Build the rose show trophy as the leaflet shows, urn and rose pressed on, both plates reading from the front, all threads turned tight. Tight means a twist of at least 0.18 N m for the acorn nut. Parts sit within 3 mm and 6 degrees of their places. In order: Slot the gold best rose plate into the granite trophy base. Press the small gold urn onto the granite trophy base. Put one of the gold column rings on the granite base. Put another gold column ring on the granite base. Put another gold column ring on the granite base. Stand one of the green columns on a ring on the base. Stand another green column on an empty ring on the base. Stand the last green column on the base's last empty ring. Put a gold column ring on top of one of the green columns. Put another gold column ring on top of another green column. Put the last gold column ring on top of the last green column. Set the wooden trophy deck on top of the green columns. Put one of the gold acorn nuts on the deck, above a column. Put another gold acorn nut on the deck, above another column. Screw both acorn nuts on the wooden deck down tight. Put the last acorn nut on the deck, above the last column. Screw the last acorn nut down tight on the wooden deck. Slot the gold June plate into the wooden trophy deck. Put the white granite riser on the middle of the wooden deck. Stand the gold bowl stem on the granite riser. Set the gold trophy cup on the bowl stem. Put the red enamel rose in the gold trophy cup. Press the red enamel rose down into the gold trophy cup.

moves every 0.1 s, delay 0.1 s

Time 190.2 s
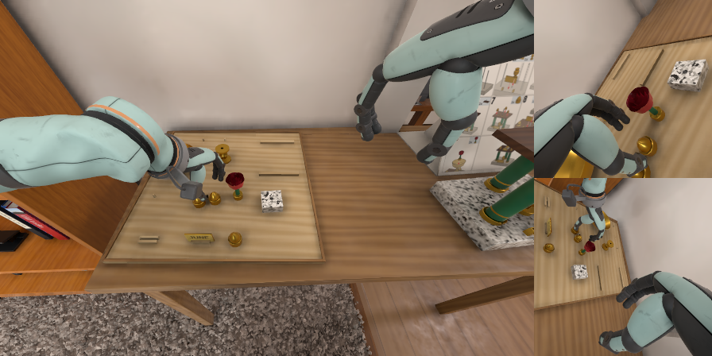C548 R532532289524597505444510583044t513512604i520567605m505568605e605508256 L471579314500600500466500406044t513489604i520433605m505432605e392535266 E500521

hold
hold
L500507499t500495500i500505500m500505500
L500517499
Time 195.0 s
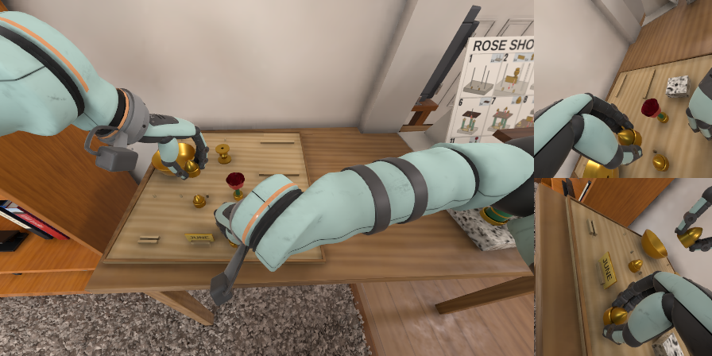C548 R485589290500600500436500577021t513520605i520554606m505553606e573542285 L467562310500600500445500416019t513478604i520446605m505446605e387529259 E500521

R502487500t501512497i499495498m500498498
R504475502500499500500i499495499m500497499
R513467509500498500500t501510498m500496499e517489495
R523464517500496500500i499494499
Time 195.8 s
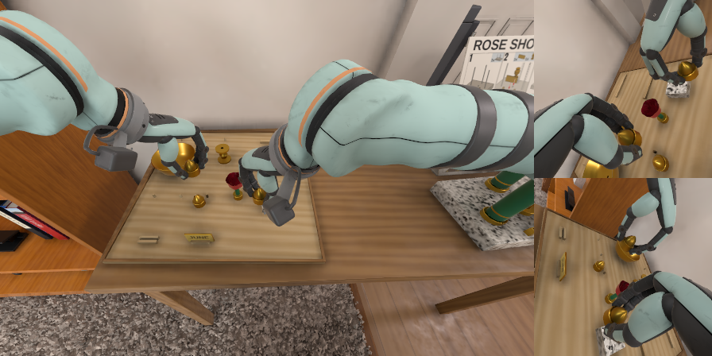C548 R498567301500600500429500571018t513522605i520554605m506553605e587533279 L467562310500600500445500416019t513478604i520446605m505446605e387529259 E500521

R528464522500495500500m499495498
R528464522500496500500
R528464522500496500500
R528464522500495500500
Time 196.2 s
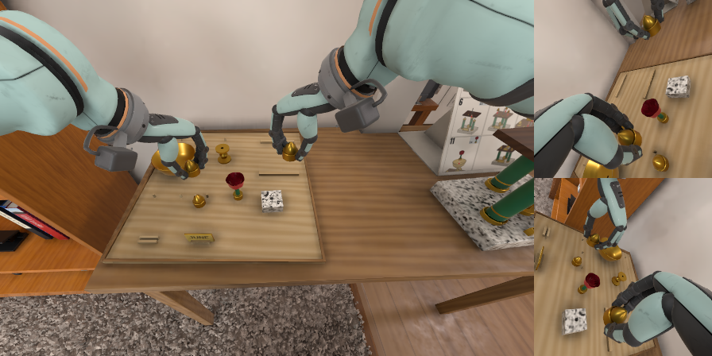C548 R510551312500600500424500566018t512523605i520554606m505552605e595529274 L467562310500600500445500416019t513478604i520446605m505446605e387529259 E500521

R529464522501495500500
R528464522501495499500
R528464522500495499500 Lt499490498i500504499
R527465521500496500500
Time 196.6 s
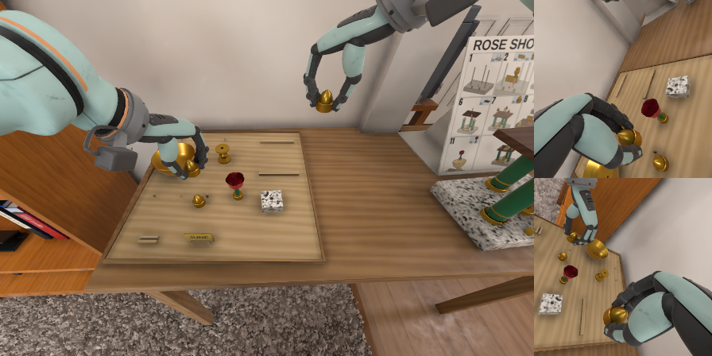C548 R523536322500600500419500559018t512523605i520554606m505552605e597525272 L467562310500600500445500416019t513478604i520446605m505446605e387529259 E500521

R522472517501497500500
R516479512501498499500
R509487506500499499500
hold
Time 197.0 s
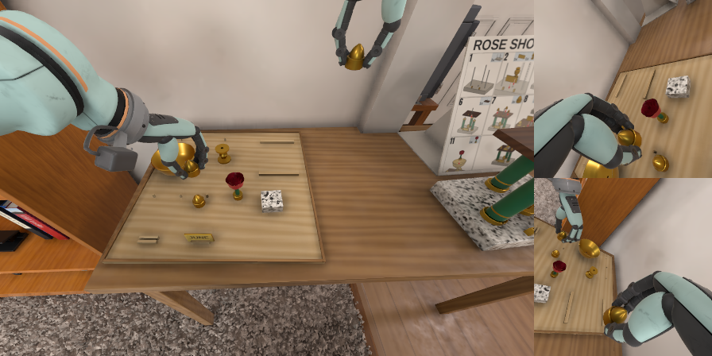C548 R532525329500600500416500555018t512523605i520554606m505552605e593520272 L467562310500600500445500416018t512478605i520446605m505446605e387529259 E500521

R500498499501500500500
hold
hold
B501493494
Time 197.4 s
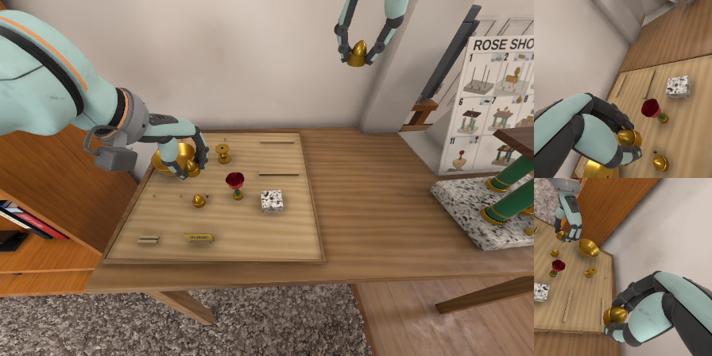C548 R532525330500600500416500555018t512523605i520554606m505552605e593520272 L467562310500600500445500416018t512478605i520446605m505446605e387529259 E500521

B504481483
B506468472
Lt502490497 B508457462
B509448454
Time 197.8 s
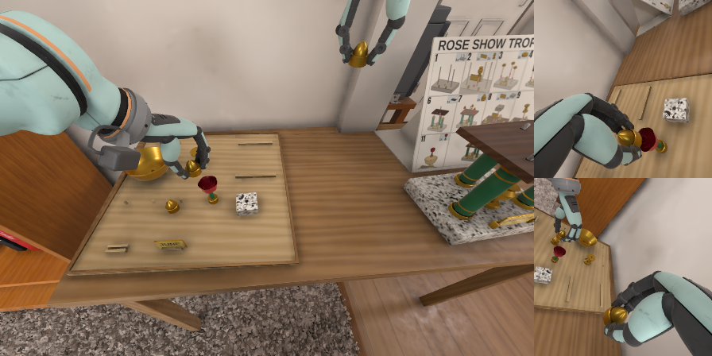C548 R533525330500600500416500555018t512523605i520554606m505552605e591520273 L468563310501600500445501416018t512478605i520447605m505446605e385529258 E500521

B510443449
B510441448
B509442449
B509446452
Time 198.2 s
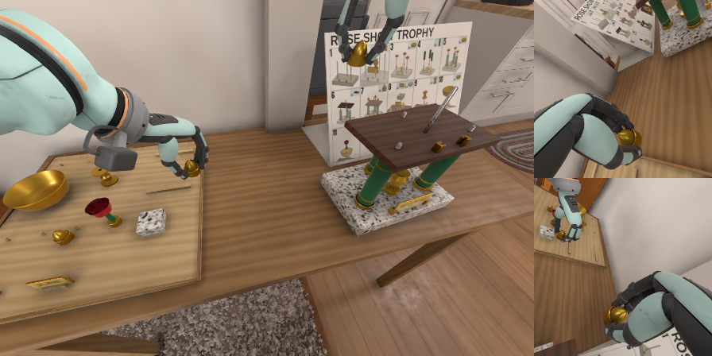C548 R532525330500600500416500555018t512523605i520554606m505552605e588520273 L467562309500600500445500416018t513477604i520446605m505446605e382528256 E500521

B508454459
R497498498 B506464468
B504477479
B502490490
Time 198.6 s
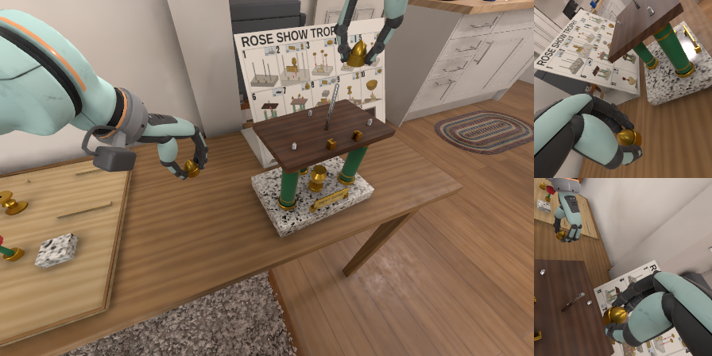C548 R532525329499600500416499555018t512523605i520554606m505552605e589520272 L466562309499600500445500416018t513477604i520446605m505446605e383528257 E500521

hold
hold
hold
hold
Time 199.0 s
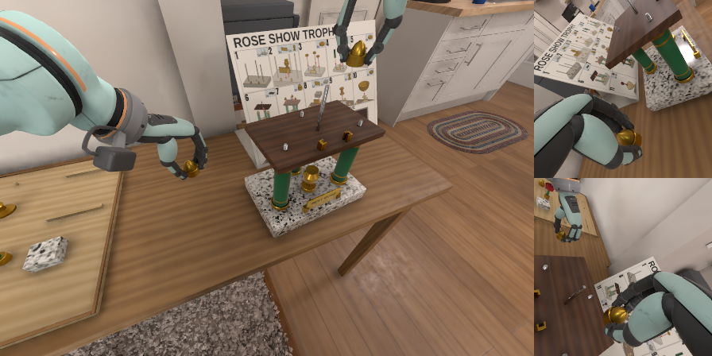C548 R532525330500600500416500555018t512523605i520554606m505552605e594520273 L467562310500600500445500416018t513477604i520446605m505446605e387529259 E500521

hold
hold
hold
R504507495499500501500 L500488499
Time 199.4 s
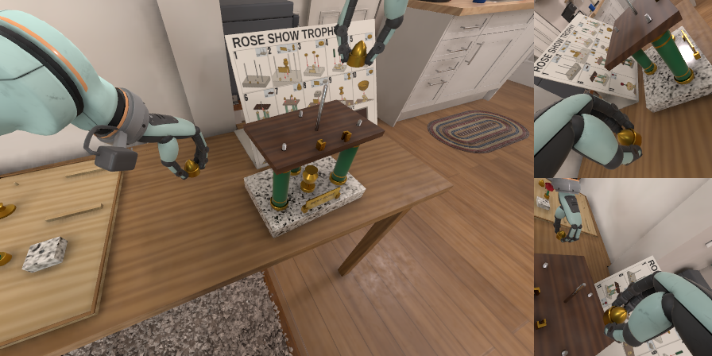C548 R532525330500600500416500555018t512523605i520554606m505552605e593520272 L467562310500600500445500416018t513477604i520446605m505446605e387529259 E500521

R510518492 L503476499
R516527490498500502500 L513468498
R518532488497500503500 L523465498
R513529491 L533471497
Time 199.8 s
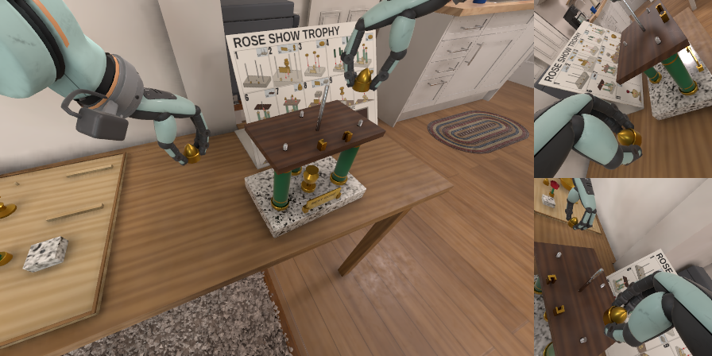C548 R537534326497600498417499555018t512523605i520554606m505552605e600525270 L471552310500600500445500416018t513477604i520446605m505446605e390525261 E500521

R507523494499500501500 L541480496501500499500
R502512497 L544485497
L544488497
R500498498499500500500 L544489496501501499500t500488497i499505498m500507497
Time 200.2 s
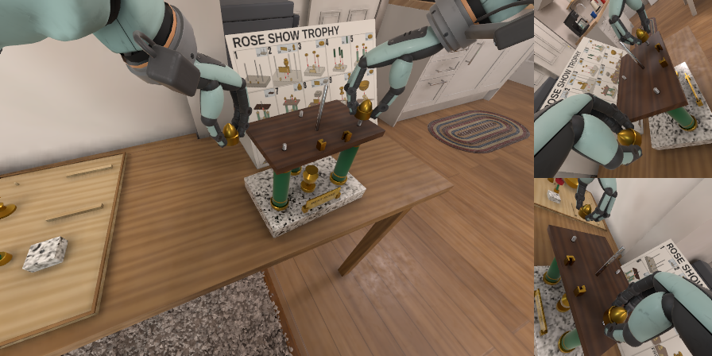C548 R539543325496600497417498555018t512523605i520554606m505552605e606531266 L489544309500600501445501416018t513477604i520446605m505446605e403518269 E500521

R500498498 L542490496501501498500t501487497i499506498
L531498496t501486496m500508497
L518505497
Rt502513496i499491497m500496498 L508504499t501488497i499505499m500507498
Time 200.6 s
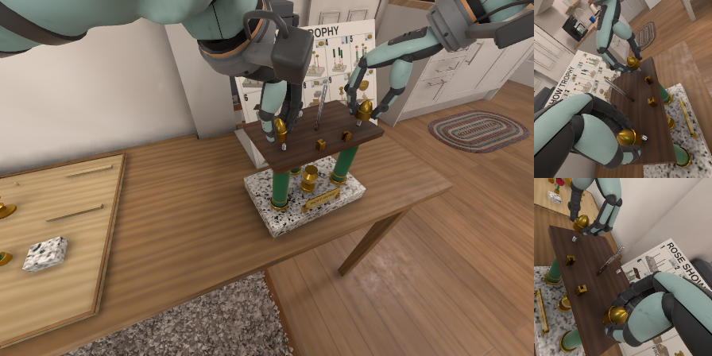C548 R540543324496600496417499555018t512523605i520554606m505552605e606531267 L505542308501600501445502417018t513477604i520447605m505446605e418514275 E500521

Lt501491498i499504499m500506498
hold
hold
L499498498
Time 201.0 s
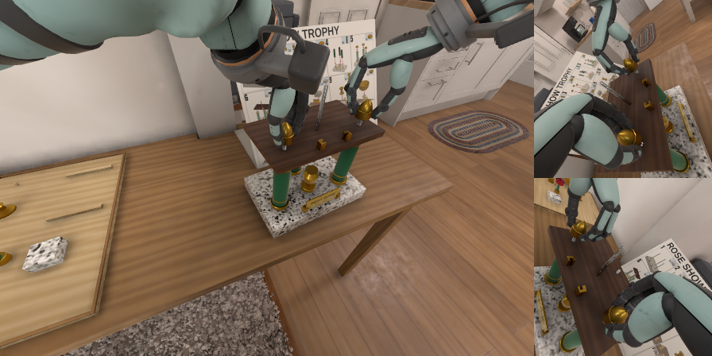C548 R540543324496600496417499555018t513523604i521553606m505552605e606531267 L506543308502600501445502417018t513478604i520447605m505446606e420515276 E500521

R499498499
L499500499
L499503499
L500504499
L500504499
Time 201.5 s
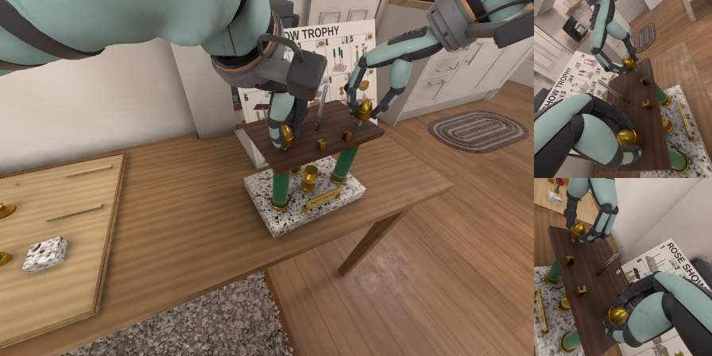C548 R539543324496600496417499555018t513523604i521553606m505552605e606531267 L506544308502600501445502417018t513478604i520447605m505446606e420515276 E500521

L499504498501500501500
L499503499
hold
hold
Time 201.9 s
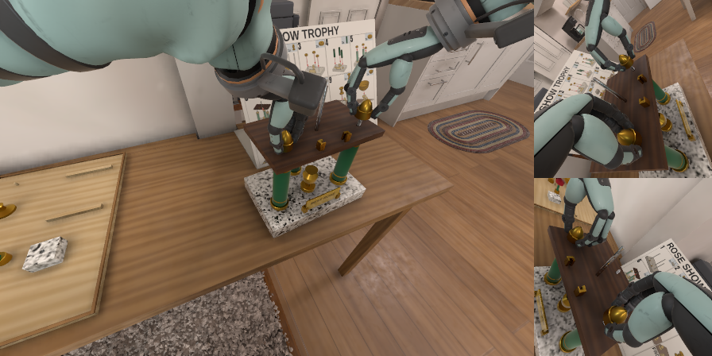C548 R539543324496600496417499555018t513523604i521553606m505552605e606531267 L506546308501600502445503417018t513478604i520447605m505446605e420516277 E500521

L499500499
hold
Lt500488497m500507497
R499500499501500500500 Lt500487497i499505499
R499502500 Lt500486496i499506498
R499502500m501497499
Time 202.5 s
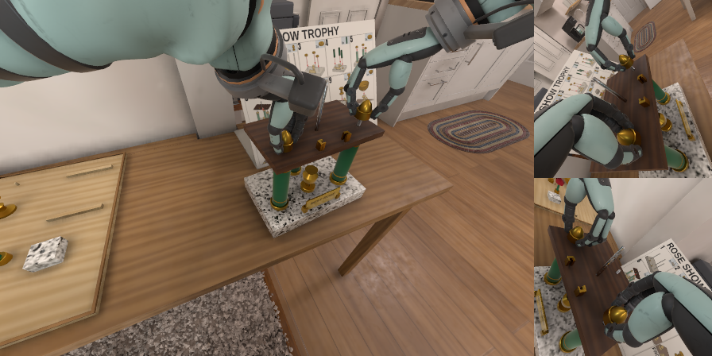C548 R539544325496600496417498555018t513523604i521553606m505552605e606532267 L506547308501600502445502417018t513477604i520447605m505447605e420516277 E500521

R499502499 Lm500508497
R499503498
R500503499
R499502499
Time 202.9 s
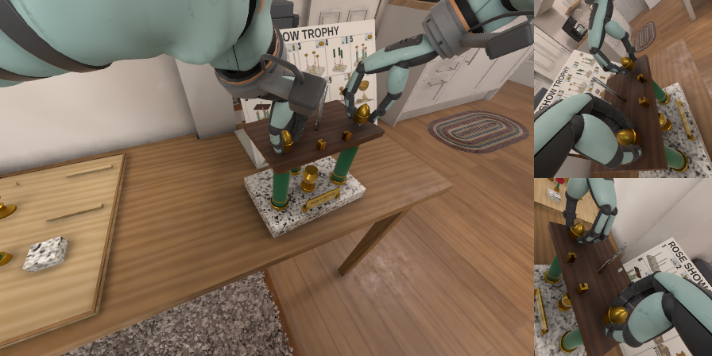C548 R539545325496600497417498555018t512523604i521553606m506553605e607533266 L506547308501600502445502417018t513477604i520447605m505446605e420516277 E500521

R499501499
R499500499
hold
Rt503513497i497491497
hold
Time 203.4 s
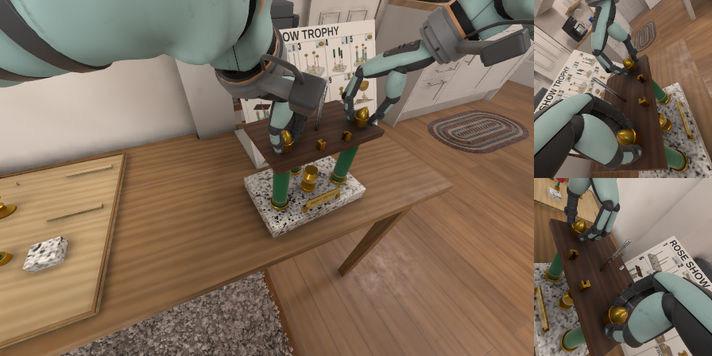C548 R540547325496600497417498555018t512523604i521553605m506553605e607533266 L506547308501600502445502417018t513477604i520447605m506446605e420516277 E500521

L499499499
R499499498502500498500 L499498499499500500500
R498498497504501496500 L499498499498501501500
R498498497502508496500 L499498499499508501500t500489497i499504499m499507497
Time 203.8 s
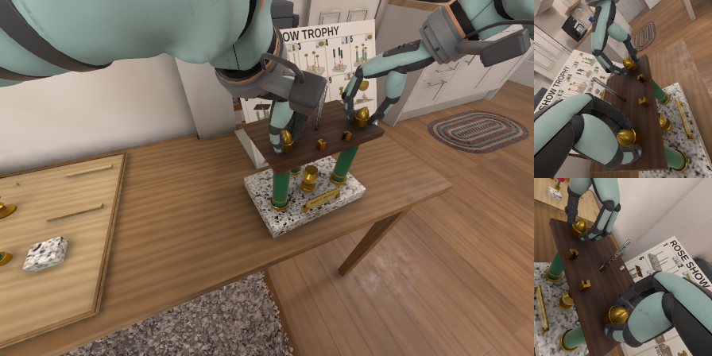C548 R540547325497600498417498555018t513523604i519553605m506553605e607533266 L506546308501600501445502417018t513477604i520447605m506446605e420516277 E500521

R499498498500518498500 L499498499500517500500t500491498m499506498
R499498498500531500500 L499498498500531500500
R499498498501542500500 L498498499500542500500t499490498i500504499
R499498498501546500500 L498498499500546500500t499489497
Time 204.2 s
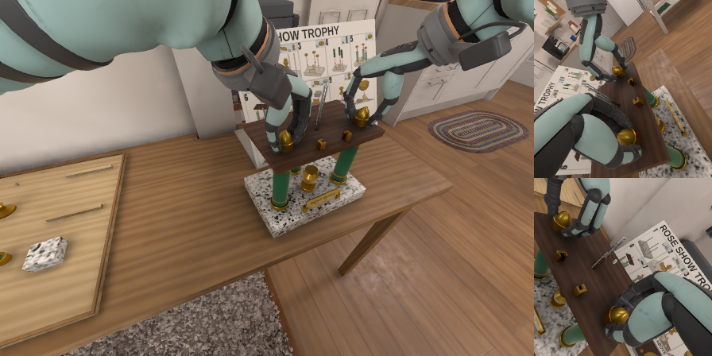C548 R539546324500600499435500576018t512523604i519553605m506553605e608529264 L506546307500600500424500435018t513477604i520446605m505446605e418522278 E500521

R499498498500548500500t505514496i499491497m499496499 L499499499500547500500t499488497i500505499m500507497
R499498498500548500500 L499499499499548500500t499487496i499506498m500508496
R499498498501545499500 L499499499500544500500
R498497499501528499500 L499498499500527499500m500508497
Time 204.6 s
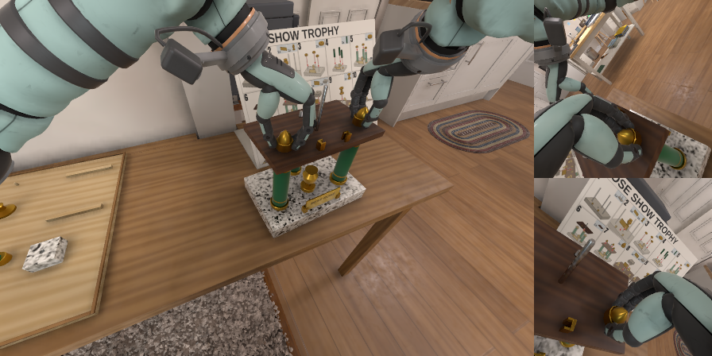C548 R540547324499600499501501600018t513523604i520554605m505553605e603520265 L506546308500600499400500502018t513477604i521446605m505446605e423532282 E500521

R498497499 L499498499
hold
L500498498501500500500
hold
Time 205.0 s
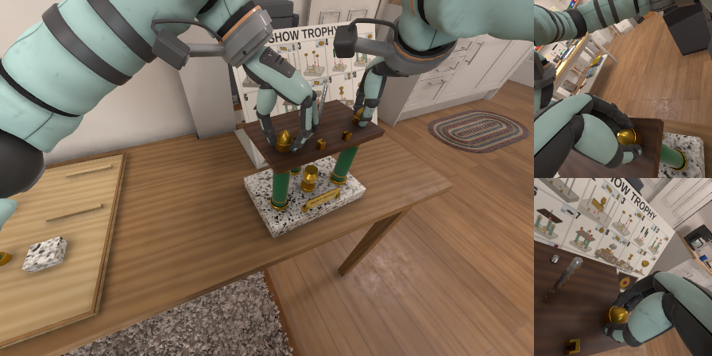C548 R540546324500600500525500597018t513523604i520553605m505553605e599515266 L506546308501600499403501525018t513477604i520446605m505446605e427534284 E500521

L499498499
R499498499
hold
Rt503513497
hold
R499498499
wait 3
R499498499500499500500t502513496i499492497 L499498499500499500500i499505499
R499498499500492500500t501506499i500496499m500498500 L499498499500492501500t499494499i500502500m500503499
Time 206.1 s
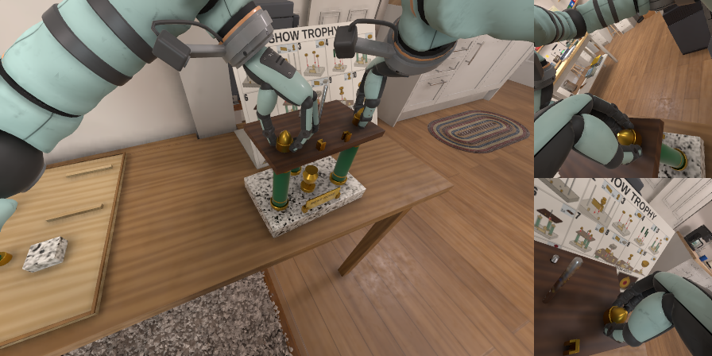C548 R540546324500600500525500597018t513522605i520553605m505552605e599515266 L506546307501600500403501525018t513477604i520447605m505447605e427534284 E500521

R499498498500482500500t500499500i500501500m500501500 L500498499500481501500t500501500i500500499m500499500
R498498498500467500500 L500499499500467500500i500499500
R498499499500455500500t500498500i500501500m500502500 L499499499500455500500t501501500i500498500m500499500
R499499499500450500500t500498500i500501500m500502500 L499498499500450500500t501502500i500498500m500498500
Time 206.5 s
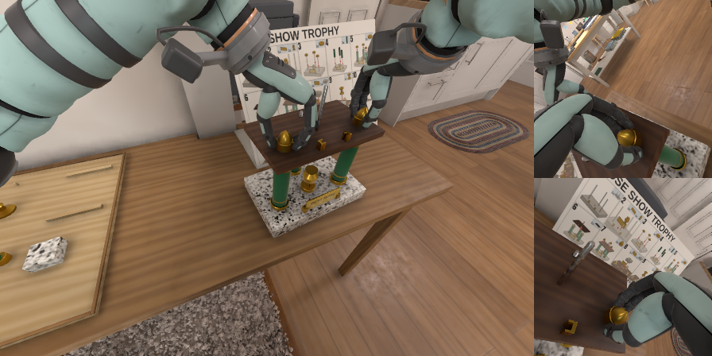C548 R539546324500600500487500599021t513521605i520556606m505554606e604520265 L506547308499600499401499487021t513479605i521445605m505445606e422532282 E500521

R500498498500449500500t500497500i500502500m500502500 L499497498500449500500
R500498499500449500500m500502499 L499498498501449500500
R500499499499449500500t500499500i500502500 L500498499501450499500t500499500m500498500
R500499499499449500500t500501500m500502500 L500498499500450499500t500499500
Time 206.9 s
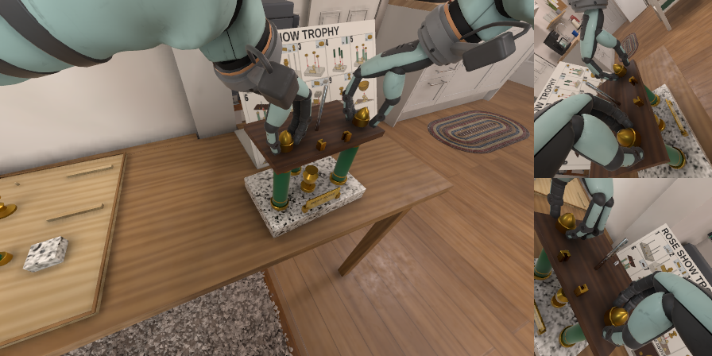C548 R539546324501600500421501561026t513519605i520557606m505557605e608530265 L506547308500600499439499421024t513481605i521444605m505443606e419518277 E500521

R500499500500452501500 L499498499500452500500
R499499499500471501500 L499497499501470501500i500499501
R498499499500490499500m501500500 L499497499501490501500t499500500
R498498499 Li500499501m501500500
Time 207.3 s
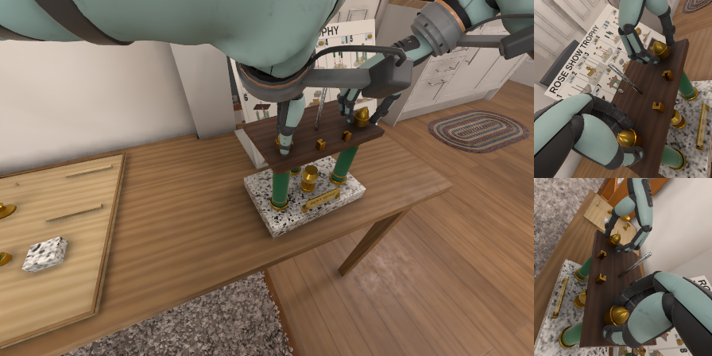C548 R539546324499600500401499510026t513520605i520558606m505558605e601535271 L506546308500600500490500400025t514480605i521443605m505442606e429503272 E500521

hold
hold
hold
R499498498 L499499498
hold
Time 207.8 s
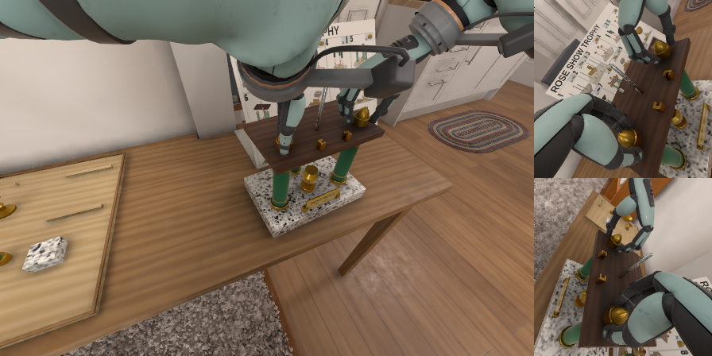C548 R539546324500600500400500510026t513520605i520558606m506558605e600535272 L506546308500600500490500400025t513480605i521442606m506442606e429503272 E500521

hold
Li499499500
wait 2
R499499498501509500500t500503500i500498500m500498500 L500498499500508500500t500499500i500502500m500501500
R499499498501520500500t500510498i500494499m500495499 L500498498500519500500t501490498i500507498m500505498
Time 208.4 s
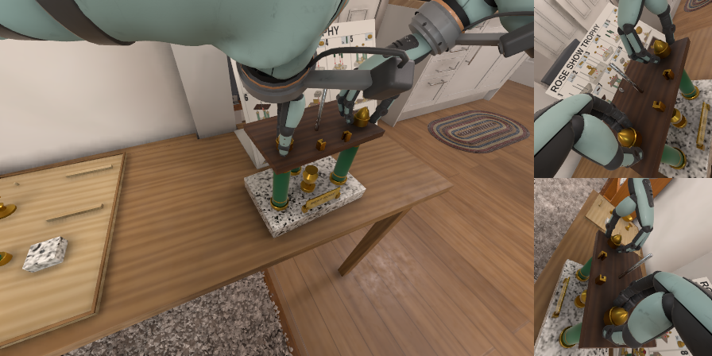C548 R539546324500600500401500512026t513520605i520558606m506558605e600534272 L506546308500600500488500401025t513480605i520442606m506442606e429503272 E500521

R500498499500533500500t500503500i500497500m500498500 L499499498500533500500t500497500i500504500m500503500
R499498499500544500500t500508498i500496499m500497499 L498499499500545500500t500494499i500504499m500503499
R499497499501549500500t502516495i499492498m499492497 L498498500500550499500t501484495i499508498m499508497
R500498499501550500500t503523491i498489496m499489495 L498499500500551499500t502474490i498513496m499513495
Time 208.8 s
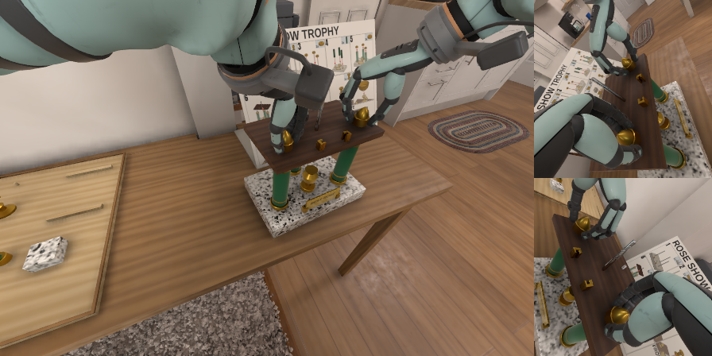C548 R539547324501600500422501563020t512523604i520555605m506556605e607532266 L506546307499600500437499422020t514477604i520445605m506444605e421514276 E500521

R499498499500550501500t503521493i498490497 L498499500500551499500t501476491i498511496m499511495
R499497499500551501500i498490497m500489496 L499499500499551500500t500478492i498512496m500511496
R499497499500551500500t502519494m500490496 L499499500499551500500t499481493i499511496m500510496
R500497499501547500500t502518494i499491497 L500498500500547499500t499483494i499509497m500508497
